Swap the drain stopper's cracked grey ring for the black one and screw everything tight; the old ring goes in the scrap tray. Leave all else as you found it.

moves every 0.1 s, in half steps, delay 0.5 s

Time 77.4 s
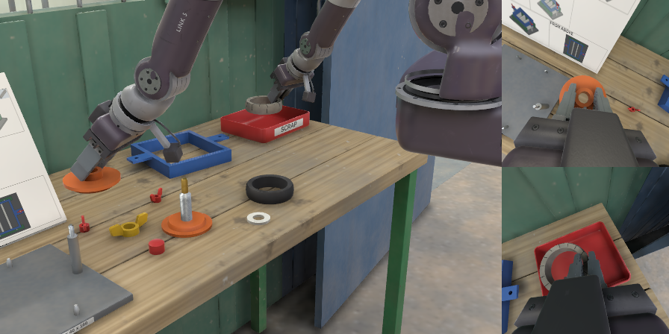C522 R516608630460571558582500557014e568518557 L431595472437573526539500592035e506496441

L501498497
hold
L501496497
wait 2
R497504503
R495516509
R492534512 L501498497
R492546512
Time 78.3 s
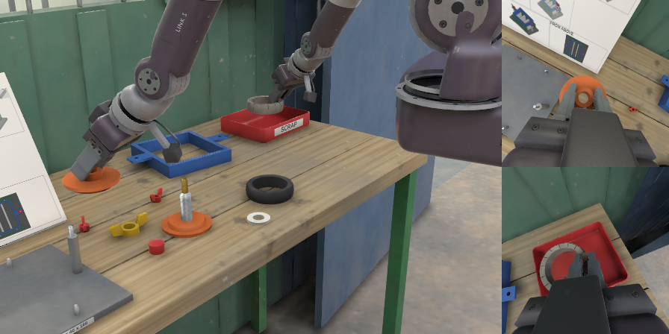C522 R517608631460571558582500557014e568518557 L431595472437573526539500592035e506496441

R496546506
R500538500
R501522497
R501510497503500501513e502524495 Le496502502
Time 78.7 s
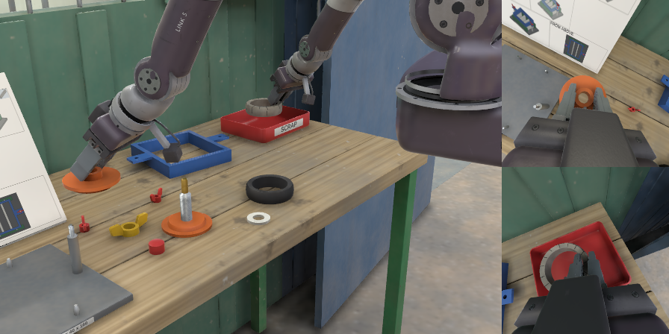C522 R515613633460571558582500557014e567523558 L431595471437573526539500592035e505496441

R501502497
R503500497500500500500
hold
hold
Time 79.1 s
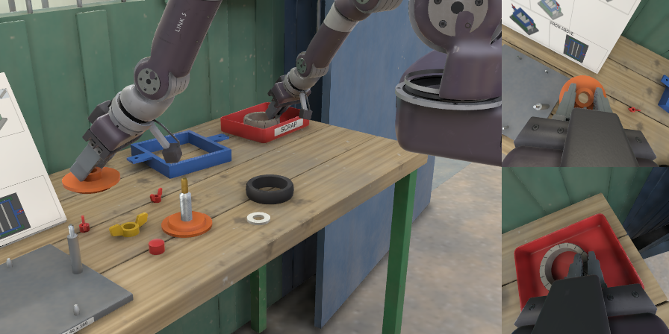C522 R514622634460571558582500557014e567533559 L431595472437573526539500592035e505496441

hold
hold
hold
R502496499
hold
